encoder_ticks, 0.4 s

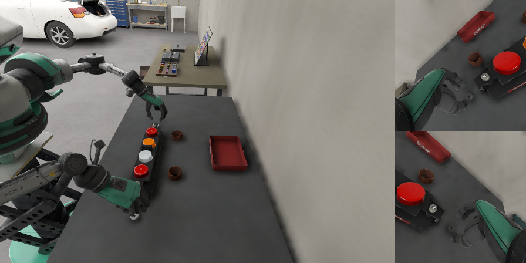R joints 102 72 -93 119 60 -64 54, 532 -254 61, 1 0 -100, 100 0 1, 36, tips 15 19 124, 24 71 125, 6 70 126, -10 40 66, -21 39 60. L joints 86 70 -75 119 58 -69 52, 529 247 61, 0 0 -100, -100 0 0, 32, tips 15 -23 125, 24 -69 126, 6 -71 125, -10 -41 66, -21 -39 59. Torso joints 200. Base. Camera 690 -605 596, 5 81 -58, 100 -2 5
3203,2866,990,3400,2731,1324,2666,36,15,19,124,24,71,125,6,70,126,-10,40,66,-21,39,60,3021,2847,1193,3403,2705,1261,2644,32,15,-23,125,24,-69,126,6,-71,125,-10,-41,66,-21,-39,59,200,0,0,2048

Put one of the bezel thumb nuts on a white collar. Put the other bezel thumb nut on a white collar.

3199,2865,989,3401,2724,1328,2670,29,15,25,124,24,68,125,6,69,125,-11,40,66,-20,39,60,3026,2847,1182,3402,2701,1266,2649,29,15,-24,124,24,-69,125,6,-69,125,-10,-40,66,-21,-39,60,200,0,0,2048
